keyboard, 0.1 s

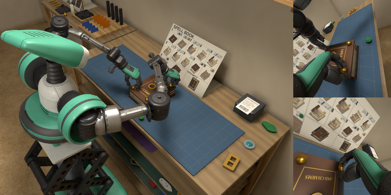R 136 992 1132, 0 100 -1, 93 0 37, 19, tips 15 31 124, 23 63 125, 6 65 125, -10 42 56, -22 42 51. L -77 990 1113, -1 100 3, -97 -1 24, 19, tips 16 -30 124, 24 -64 125, 6 -64 125, -10 -42 56, -22 -42 51. Base. Camera 1081, 0 70 72, 100 0 0

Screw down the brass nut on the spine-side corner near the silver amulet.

R> e8 x15 L> e8 x15
